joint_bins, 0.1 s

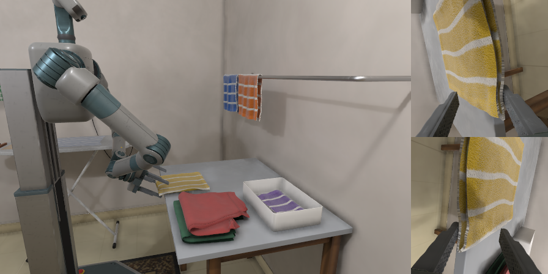R joints 48 -1 -136 101 -9 -110 44, 409 26 823, 87 0 -50, 50 0 87, 68. L joints 17 43 -94 114 -47 -80 16, 411 202 820, 87 1 -50, -50 0 -87, 71. Torso joints 891. Base. Camera 344 -1178 1392, 23 94 -24, 97 -24 0

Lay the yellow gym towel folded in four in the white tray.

127 128 128 127 127 128 128 123 128 129 128 130 130 128 127 130 128 128 128 128
